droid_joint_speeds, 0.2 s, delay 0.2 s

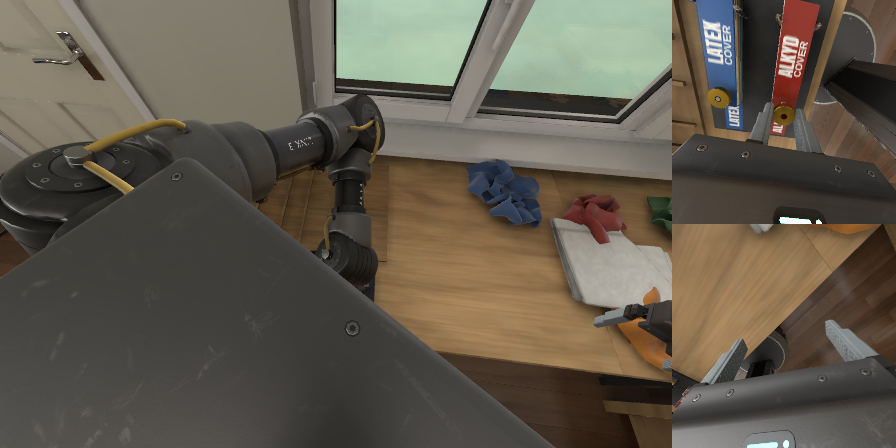R joints 91 45 -111 96 -70 -1 141, 517 -357 930, 0 0 -100, 0 -100 0, 110. L joints 70 5 -137 138 -70 -49 162, 201 177 816, 0 0 -100, -87 -50 0, 29. Torso joints 815. Head 40 60. Camera 101 42 1494, 38 32 -87, 64 -77 0

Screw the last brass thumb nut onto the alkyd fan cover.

[0.00, 0.01, 0.00, -0.01, 0.01, 0.00, -0.01, 0.00, -0.08, 0.05, 0.01, -0.11, 0.05, -0.03, -0.15, 0.83, 0.000, 0.00, 0.00]
